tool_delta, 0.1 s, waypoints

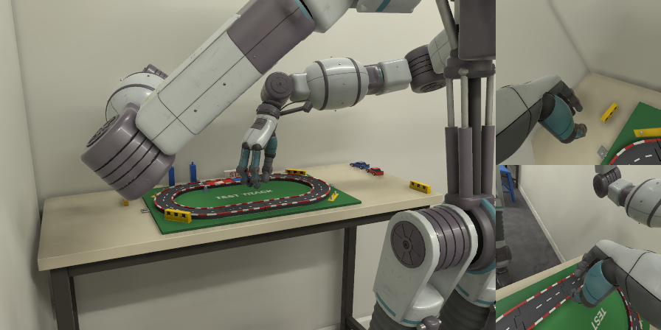R 27 336 1161, -1 100 1, -58 1 -82, 30, tips 21 33 153, 30 83 155, 6 83 155. L -345 309 1173, 1 100 0, 100 -1 -6, 30, tips 22 -32 153, 30 -83 155, 6 -83 154. Base. Camera 418, 0 25 97, 100 1 0

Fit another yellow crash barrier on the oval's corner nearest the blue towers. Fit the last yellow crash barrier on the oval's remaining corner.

R548438500500501509502t500500500i500500500m500500500 L556486529500499465500t500500500i500500499m500501500 B500500500
